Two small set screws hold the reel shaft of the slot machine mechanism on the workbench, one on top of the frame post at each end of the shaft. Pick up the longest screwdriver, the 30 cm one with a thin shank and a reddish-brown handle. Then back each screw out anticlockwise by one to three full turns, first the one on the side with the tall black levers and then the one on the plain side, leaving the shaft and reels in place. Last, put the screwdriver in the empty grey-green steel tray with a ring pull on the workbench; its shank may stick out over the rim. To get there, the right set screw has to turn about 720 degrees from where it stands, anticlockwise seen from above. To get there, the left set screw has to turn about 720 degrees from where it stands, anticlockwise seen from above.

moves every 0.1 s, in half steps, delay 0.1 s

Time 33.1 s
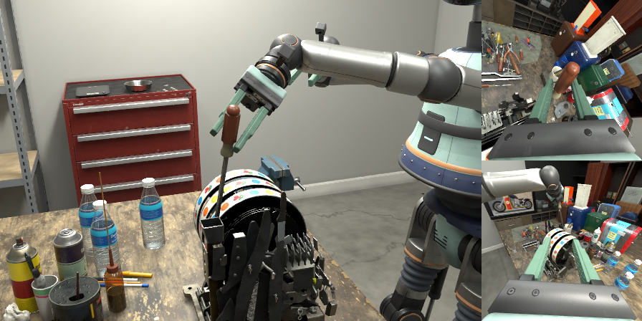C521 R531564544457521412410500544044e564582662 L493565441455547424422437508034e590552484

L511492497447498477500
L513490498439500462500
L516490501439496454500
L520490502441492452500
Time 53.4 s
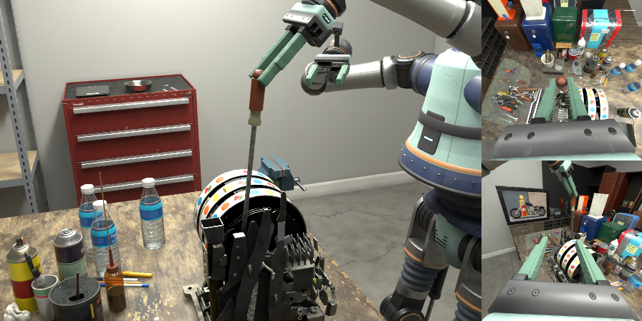C521 R543560524468514406405500532056e555584643 L507540449433568471458496591022e610533467

R524492457496492502500 L574448526499510499500e561472473
R524492460496492502500 L584472530498512493500
R526490458496492502500 L592486534498514490500
R526490458496492502500 L592498537500514489500
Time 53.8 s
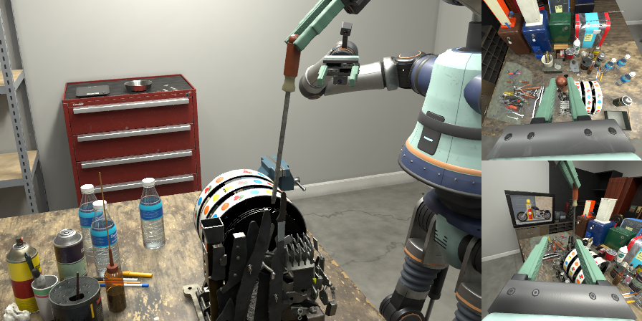C521 R548559514474511404404500526056e553585634 L522529454431568475465498594022e622528461

R526490458496494502500 L586516543503514489500
R526492458496494502500 L579532547504514487500
R524492460496492502500e497498462 L575544549502512486500
R523492461497492500500e498496465 L569548549504512487500
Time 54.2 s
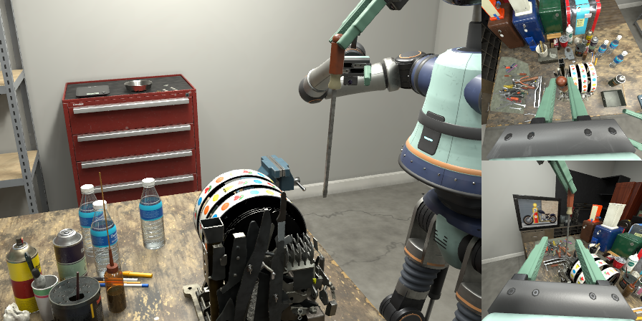C521 R554557505479508403402500521056e552586624 L541532463434573483475500597022e634529453

R518492470497494500500e499498472 L551538540504510490500
R512496481e501500479 L533524526501506493500
R504498493e500498492 L515510514501502496500
hold
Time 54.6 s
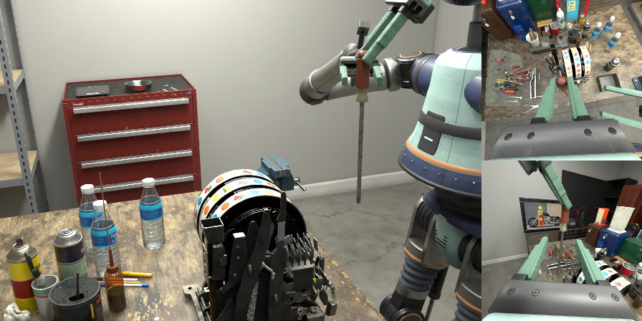C521 R558555498483506402401500517056e551586618 L552539472438578488482500598022e640532449

R500500500 L500500500
hold
hold
hold
R500500503
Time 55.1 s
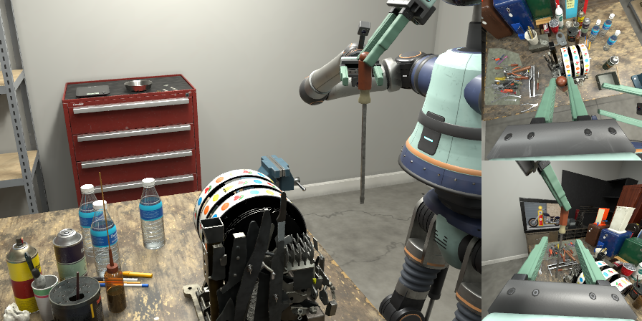C521 R558555498483506402401500517056e551585618 L553540472439579489482500598022e640532449

hold
hold
R501500501
hold
hold
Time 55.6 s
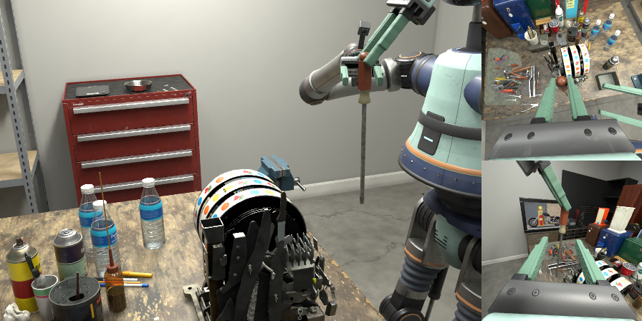C521 R558555498483506402401500517056e551586618 L553540472439579489482500598022e640532449

R497502492499500499492 L500498500500512500500
R495504482 L500498500499524499500
R496506472 L500500500500534497500
R495504468 L499502501500542497500
